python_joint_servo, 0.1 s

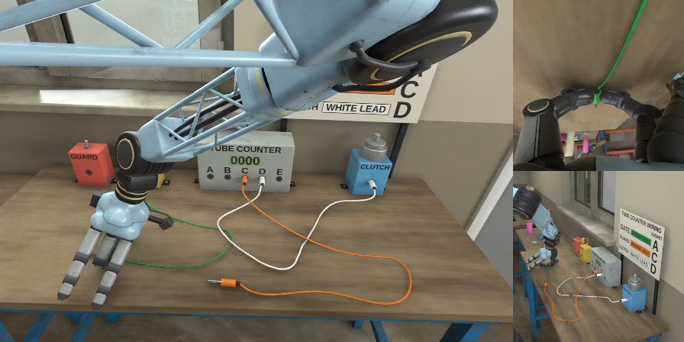R joints 19 92 50 116 -87 38 -134, 388 310 807, -35 26 -90, -74 -67 9, 8, tips 0 -19 157, 30 123 158, 0 12 160, -30 123 158. Torso joints 737. Base. Camera 237 -231 1342, 65 53 -54, 65 -76 4
arm.servo_j([0.332, 1.608, 0.866, 2.027, -1.517, 0.656, -2.337])
arm.gripper.move(0.008)
arm.move_thumb(0.000, -0.019, 0.157)
arm.move_index(0.030, 0.123, 0.158)
arm.move_middle(0.000, 0.012, 0.160)
arm.move_ring(-0.030, 0.123, 0.158)
torso.move(0.737)
base.move(0.000, 0.000, 0.000)

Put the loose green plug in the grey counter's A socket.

arm.servo_j([0.331, 1.609, 0.865, 2.025, -1.513, 0.658, -2.339])
arm.gripper.move(0.000)
arm.move_thumb(0.000, -0.002, 0.147)
arm.move_index(0.030, 0.116, 0.164)
arm.move_middle(0.000, -0.015, 0.140)
arm.move_ring(-0.030, 0.116, 0.164)
